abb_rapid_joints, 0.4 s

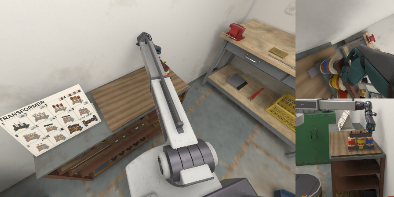R joints 6 89 312 -37 -79 49, 853 -201 150, -27 -13 -95, 53 -85 -4, 0, tips 16 36 103, 19 60 103, 7 32 70, -8 29 64, -17 31 57. Torso joints 689. Base. Camera 22 149 837, 54 -18 -82, -32 -95 0
MoveAbsJ [6.5,88.6,311.9,-37.3,-79.0,49.5], vmax, fine, tool0;
g_MoveTo 0.0;
Set_thumb [16.0,35.5,103.3];
Set_index [19.2,59.8,103.5];
Set_middle [6.7,32.4,70.4];
Set_ring [-7.9,28.9,64.2];
Set_little [-16.9,30.9,56.5];
Set_torso [688.5];
Set_base [0.0,0.0,0.0];

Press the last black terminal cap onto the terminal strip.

MoveAbsJ [6.6,89.1,311.6,-37.4,-79.3,49.2], vmax, fine, tool0;
Set_thumb [15.9,34.9,103.5];
Set_index [19.2,60.8,103.5];
Set_ring [-8.3,28.9,63.7];
Set_little [-16.4,30.9,56.0];
Set_base [-0.1,0.0,0.0];
